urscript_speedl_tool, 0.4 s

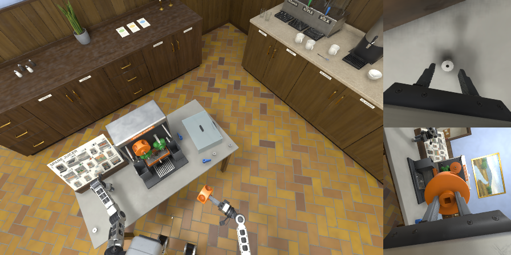R 49 1275 194, -82 0 58, 0 -100 0, 37. L -749 1526 304, 0 100 0, 100 0 8, 56. Base. Camera 1574, -5 87 49, 100 6 0

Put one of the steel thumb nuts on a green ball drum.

speedl(in_tool([0.000, 0.000, 0.000, 0.00, 0.00, 0.00]), a=5) # right
rq_move(255) # right
speedl(in_tool([0.003, 0.002, 0.059, 0.00, 0.00, 0.00]), a=5) # left
rq_move(125) # left
set_base([0.000, 0.000, 0.000])
